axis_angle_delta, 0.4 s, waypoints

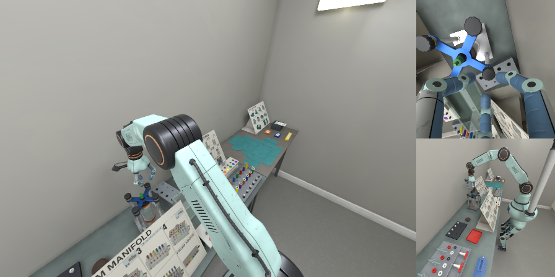R 590 0 260, 0 1 -100, 65 -76 0, 39, tips 0 -27 146, 24 13 147, -24 14 146. Base. Camera 29 143 804, 57 -63 -53, -74 -67 0

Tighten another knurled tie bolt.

position: -2.4 2.8 0.7; rotation: -0.01 0.00 1.00 45.0; gripper: 3.9; thumb: 0.0 0.0 0.1; index: 0.1 0.0 0.0; middle: 0.0 0.1 0.1
base: 0.0 0.0 0.0
